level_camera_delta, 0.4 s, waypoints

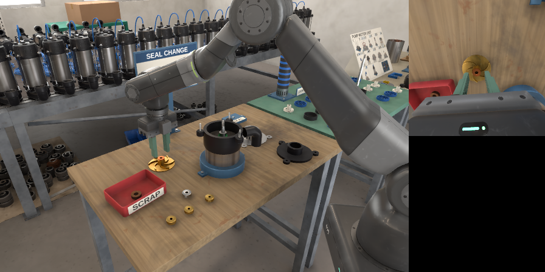R -142 481 775, 0 100 -1, 71 1 70, 36. Camera 534, 0 49 87, 100 1 0

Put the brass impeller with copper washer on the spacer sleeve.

R500528500
